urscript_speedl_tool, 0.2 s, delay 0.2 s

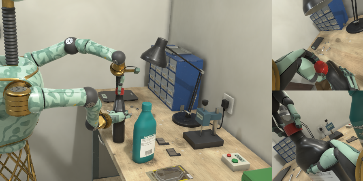R -43 596 1357, 3 17 98, 100 0 -3, 53, tips 12 5 106, 18 71 107, 3 70 106. L -46 490 1358, 0 100 2, 8 2 -100, 32, tips 10 -15 104, 18 -60 104, 3 -59 104. Camera 726, 2 34 94, 100 -6 0

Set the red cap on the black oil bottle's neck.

speedl(in_tool([-0.001, -0.001, 0.014, 0.00, -0.02, 0.00]), a=5) # right
rq_move(136) # right
set_thumb([0.000, 0.000, 0.000]) # right
set_index([0.000, 0.000, 0.000]) # right
set_middle([0.000, 0.000, 0.000]) # right
speedl(in_tool([-0.001, -0.014, 0.002, -0.01, 0.00, -0.01]), a=5) # left
rq_move(203) # left
set_thumb([0.000, 0.000, 0.000]) # left
set_index([0.000, 0.000, 0.000]) # left
set_middle([0.000, 0.000, 0.000]) # left
